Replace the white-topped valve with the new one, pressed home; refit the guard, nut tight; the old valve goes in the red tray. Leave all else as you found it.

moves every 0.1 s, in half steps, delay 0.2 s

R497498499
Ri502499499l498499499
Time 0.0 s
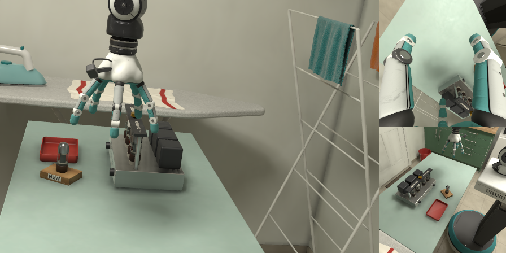C517 R469590532500600500490500599158t500410647i585472647m553573647r447573647l415472647e390463543

Ri510497495l490497495
Ri519494489l481494489
Ri518494489l482494489
Ri516495489l484495489
Ri511496491l489496491
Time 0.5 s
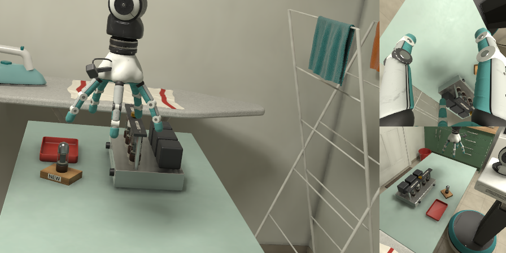C517 R468590533500600500490500599158t500410647i598468640m553573647r447573647l402468640e390463543

Ri507498494l493498494
hold
hold
R498500505t500504500m498497500r502497500
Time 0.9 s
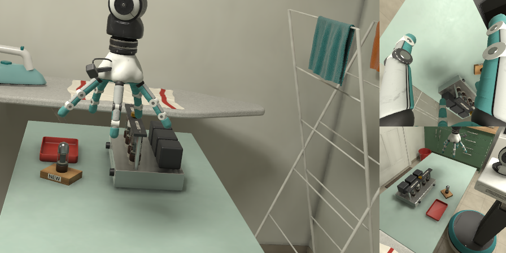C517 R468590533500600500490500599158t500410647i612464630m553573647r447573647l388464630e390463543

R499500516t500507500m496494500r504494500
R499500531500504500500t500510500m494492500r506492500
R500502544500510500500t500510500m494492500r506492500
R501504555500516500500t500508500m494492500r506492500
R499504562502522499500t500506500m494492500r506492500
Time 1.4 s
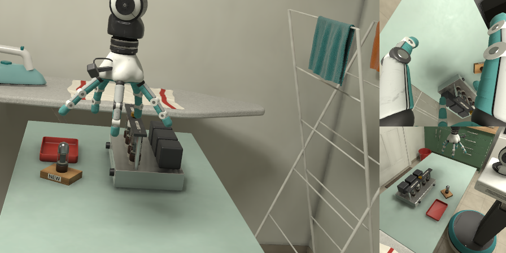C517 R469590536500600500491500600149t500418647i612464629m548567647r452567647l388464629e390463544

R500502559502528499500t500505500m494491500r506491500
R500502553500530500500t500506500m494491500r506491500
R500504548500530500500t500507500m494491500r506491500
R499504547502530499500t500508500m493491500r507491500
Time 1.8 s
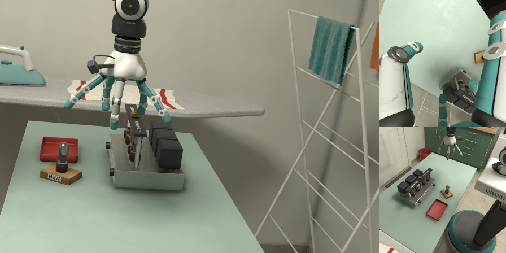C517 R469591549500600500507500600125t500427647i612464629m541556647r459556647l388464629e391464547

R498502545502530499500t500508500m493491500r507491500
R498502545502530499500t500508500m493491500r507491500
R498502545500530500500t500508500m493491500r507491500
R500502544500530500500t500508500m493491500r507491500
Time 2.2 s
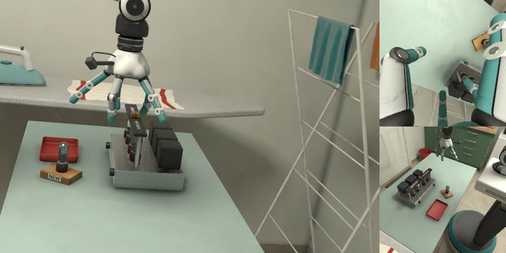C517 R470592560500600500530500595101t500437647i612464629m533545647r467545647l388464629e392464551

R500502544502528499500t500508500m493490500r507491500
R500502544502528499500t500509500m493490500r507490500
R498502545500530500500t500510500m493490500r507490500
R499502547500530500500t500511499m497495499r503495499
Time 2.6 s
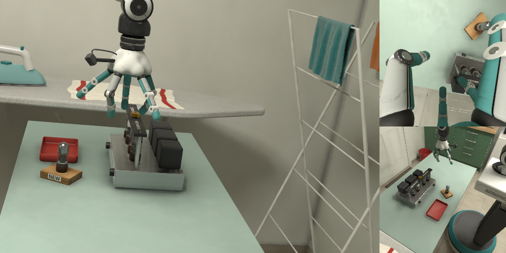C517 R471593570500600500550500586076t500447647i612464629m525535647r475535647l388464629e394465554

R501502546502530499500t500511499m497496499r503496499
R500502544502530499500t500511500
R500502544502530499500t500501500r501499500
R500502544502530499500t500508497i498501502m494492497r506492497l502501502
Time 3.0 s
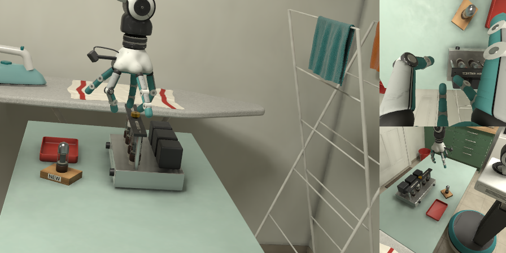C517 R471594580500600499569500573054t500460646i612464629m519526646r481526646l388464629e395466558

R500502544500530500500t500502500i501500500m500500501r500499500l499500500
R498502545500530500500t500503501m501501501r499501501
R501502546502528499500t500501501
R498502545503528501500t500507497i498500502m497495497r503495498l502500502
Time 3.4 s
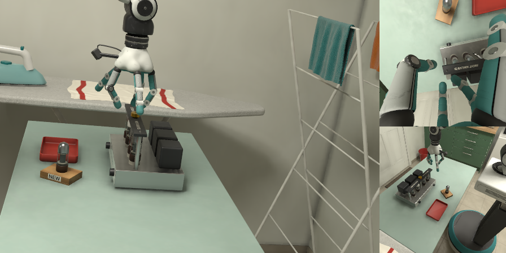C517 R472595590500600499584500555041t500468645i612464630m516521645r484522645l388464630e397468562

R500502544500530500500t500502500i500499500m501501500r500501500l500499500
R500502544500530500500
R499502547502530499500i500500499r498503501l500500499
R499502547502530499500
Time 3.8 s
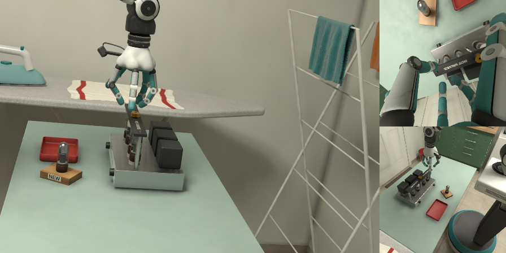C517 R472595601500600499594500535039t500472645i612463630m516521645r484522645l388463630e399470566

R500502553502528499500
R501504561500528500500i501500499l499500499
R501502561500522500500i500500501l500500501
R501502555502514499500
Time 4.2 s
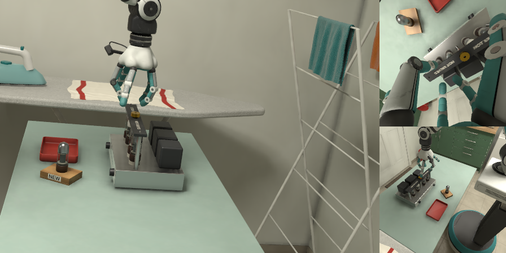C517 R473596612500600500599500513045t500470646i612463629m518525646r482524646l388463629e401473571

R500502544502508499500i500500501l500500501
R499500531
R499500516
R498498505i501500499l499500499
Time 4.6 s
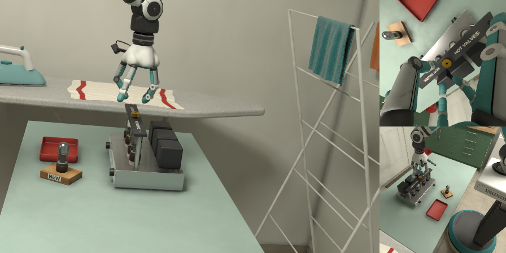C517 R473597624500600499600500501045t500470646i613463629m518525646r482524646l387463629e404477577

hold
Ri502499498l498499498
hold
hold
Ri501500499l499500499
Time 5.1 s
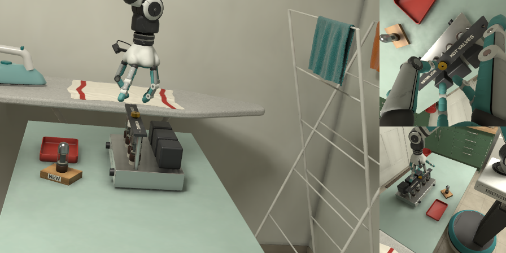C517 R474597627500600500600500501045t500470646i611464631m518525646r482524646l389464631e404477579

R498496495
hold
hold
Ri502499498l498499498
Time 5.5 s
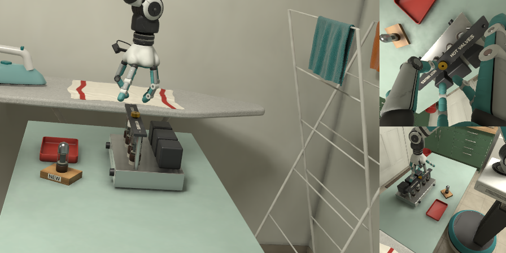C517 R474597626500600500600500501045t500470646i612464630m518525646r482524646l389464630e404477578

hold
R497500499
R498510496500502500500i501500499l499500499
R500522496
R501536497
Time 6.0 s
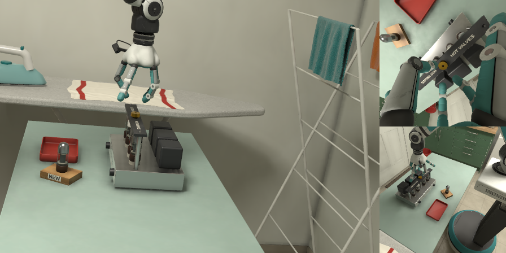C517 R473597626500600500600500501045t500470646i613463629m518525646r482524646l387463629e404477578

R501544497
R500538496
R498528496
R497516497502500499500
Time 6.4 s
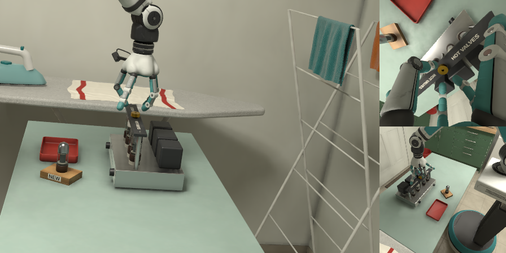C517 R474605626500600499600500500045t500470646i611464631m518525646r482524646l389464631e407480580

R497512499
hold
hold
hold
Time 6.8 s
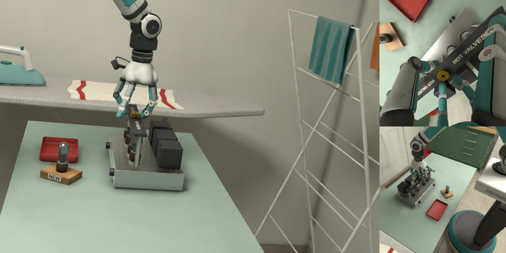C517 R474610626500600500600500500045t500470646i611464631m518525646r482524646l389464631e409482581

hold
Rt500502500m499499500r501499500
Rt500505500m497496500r503497500
Rr503496500
Rt500505500m497496500
Rt500505500m497496500r502496500
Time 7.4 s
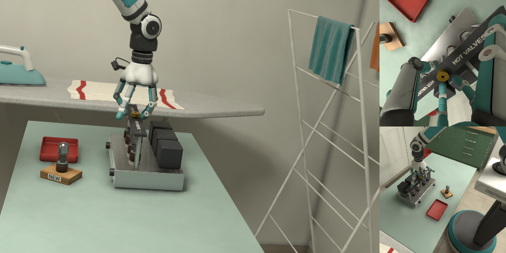C517 R474610626500600500600500500042t500472646i611464631m517523647r483523646l389464631e409482581

Rt500505500m497496500r502496500
Rt500505500m497496500r503496500
Rt500505500m497496500r503496500
Rt500505500m497496500r503496500
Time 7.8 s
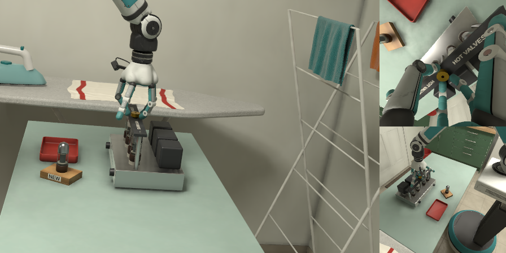C517 R474610626500600500600500500030t500478647i611464631m514519647r486519647l389464631e409482581

Rt500499500m497496500r501500500
Rt500505497i501500499m497496497r503496497l499500499
Rt500514492i499500501m493491493r507490493l501500501
Rt500520488i495501504m490487490r510486490l505501504
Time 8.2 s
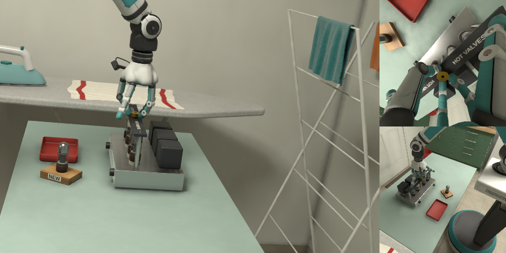C517 R474610626500600500600500500024t500481647i611464631m511515648r488517647l389464631e409482581

Rt500515491i493502506m492490493r508489493l507502506
R498496496500490500500i493502505l507502505
R498496496500452500500t500515492i494502505m492489493l506502505
R498496496500416500500i494502504r509489493l505502504
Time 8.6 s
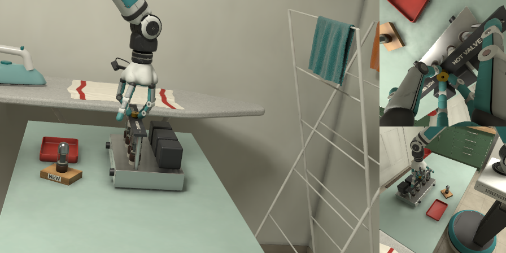C517 R474610626500600500600500501021t500483646i606465635m511515646r488516646l394465635e409482581

R498496496500400500500t500516491i494502504m491488492r509488492l506502504
R499496498500396500500t500518489i498501502m490486491r510486491l502501501
R499496498500396500500t500520488m489485490r511485490
R499496498502396499500l502501501
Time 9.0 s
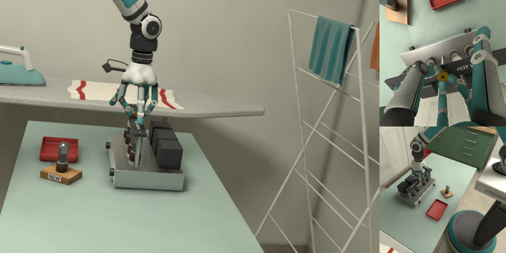C517 R474610626500600500581500558021t500483646i596469643m511515646r488516646l402468641e409482581

R499496498502396499500l505502503
R499496498500398500500
R499496498499398498500
R499496498501396497500m489485489l503501501
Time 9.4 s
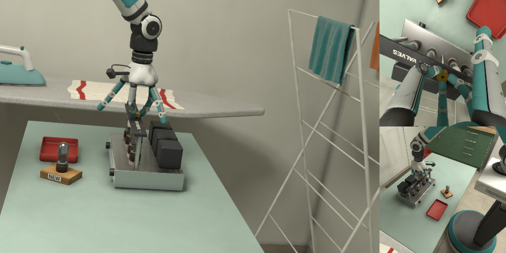C517 R474610626500600500517500599020t500483646i598468641m511514646r488515646l404469642e409482581

R499496498502396499500
R499496498500396500500l503501501
R499496498500396500500l503501501
R497496499500396500500
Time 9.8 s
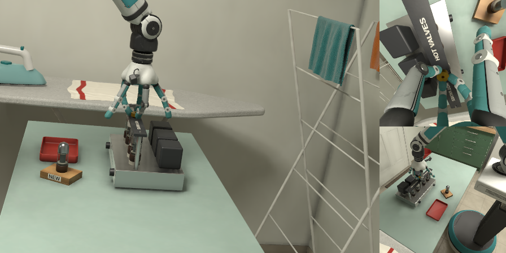C517 R474610626500600501443499582020t500483646i598468641m511514646r489515646l408470644e409482581

R497496497500396500500
R497496497502396499500
R497496497502396499500
R498496496500406500500
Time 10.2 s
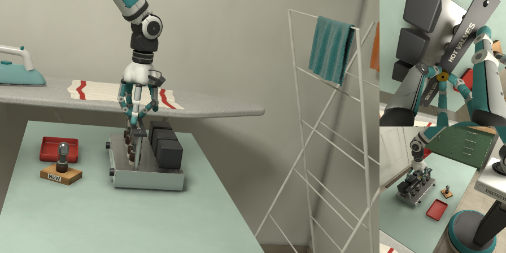C517 R474610626500600500402500519020t500483646i598468641m511514646r488515646l411471645e409482581

R498496496500444500500
hold
hold
Rt500519488m489487490
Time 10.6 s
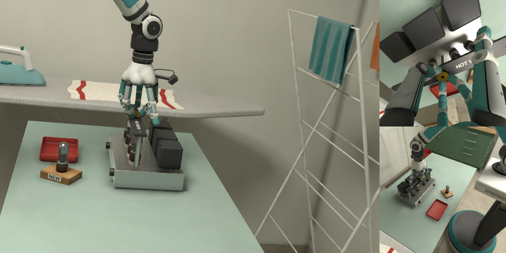C517 R474610626499600500406500465020t500483646i598468641m511514646r488515646l411471645e409482581

Rt500509495i501500499m495493496r505493496
Rt500499500i501500500m500500501r500500501
Rm501500500r500501500
Rm500501500
Rt500500499m500501499r500501499
Rt500499499m501501499r499501499l498499499
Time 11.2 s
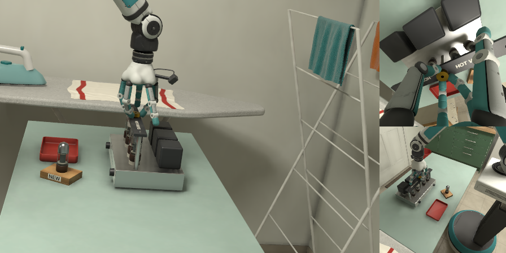C517 R474610626499600501406500466024t500481647i597469642m512515647r487516647l411471645e409482581

Rt500496499m503503499r498503499
R497498499t500496500i499500501m502503500
Ri504498497r499502500l493498497
Ri509497493m501502501r500501501l486496492
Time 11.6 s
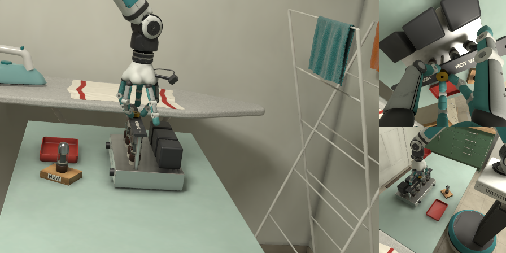C517 R474610626499600500406500466029t500478646i598468641m513517646r486519646l409471644e409482581

R498498496500526500500i506498495l485495490
R498498496500568500500t500499501i511497491l488496491
R499498498500596500500l491497493
R497496499500604500500l494498495
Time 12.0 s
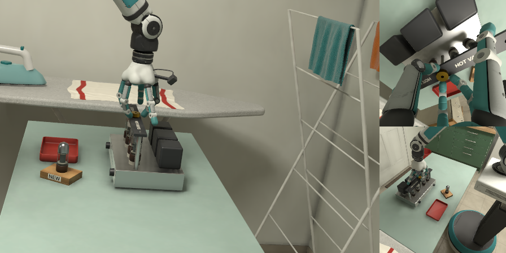C517 R474610626499600500402499480033t500476646i602467638m514519647r485520646l396466636e409482581

R497498499500606500500l496499497
R497498499500606500500i503499497l498499498
R498498496500606500500
R498498496500604500500i503499497
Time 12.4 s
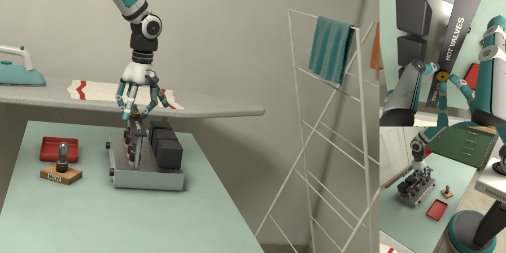C517 R474610626500600501416500555033t500475647i610465632m514519647r486520647l388464630e409482581

R499498498500604500500
R499498498500606500500
R497496499500606500500
R497496499500604500500
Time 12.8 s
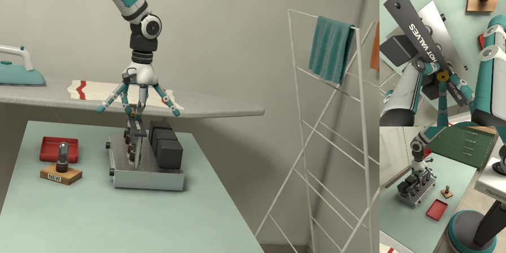C517 R474610626500600500480500598033t500475647i611464631m514519647r486520647l387463629e409482581

R499498498501604502500i502499498
R498498496501606502500
R498498496500606500500
R497498497500604500500i500500499
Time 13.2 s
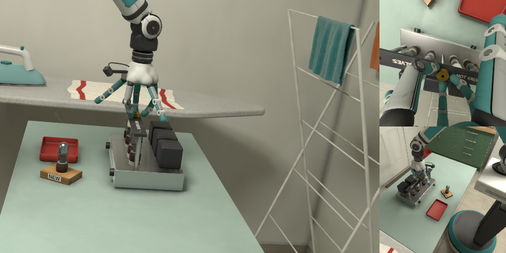C517 R474610626500600500555500583033t500475647i612464630m514519647r486520647l387463629e409482581

R497498499500604500500
R499498498500606500500i501500499
R499498498500606500500i502499498
R498498496500604500500
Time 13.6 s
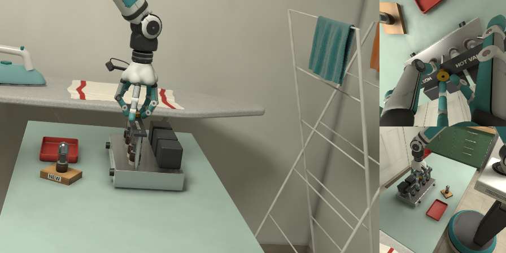C517 R474610626500600500598500520033t500475647i610464632m514519647r486520647l387463629e409482581

R498498496500604500500i503499497
R497498497500604500500
R497496499502606499500
R499496498502606499500
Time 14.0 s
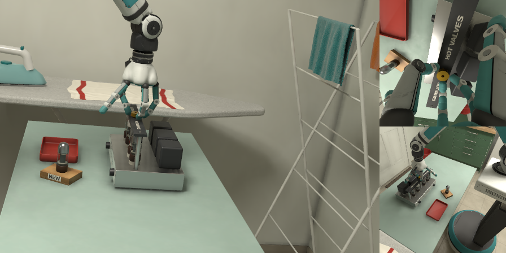C517 R474610626500600500583500444033t500475647i611464631m514519647r486520647l387463629e409482581

R499498498500604500500
R498498496500604500500
R497498497500604500500
R497498499500606500500
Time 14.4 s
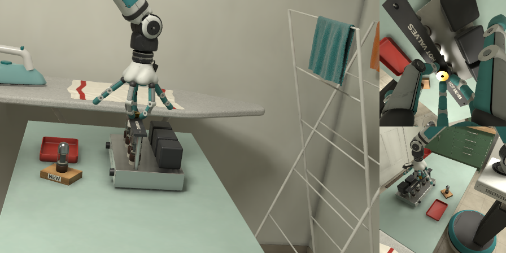C517 R474610626500600500519500402033t500475647i611464631m514519647r486520647l387463629e409482581

R499498498500606500500
R499498498500592500500
R498498496500552500500
R497498497500516500500
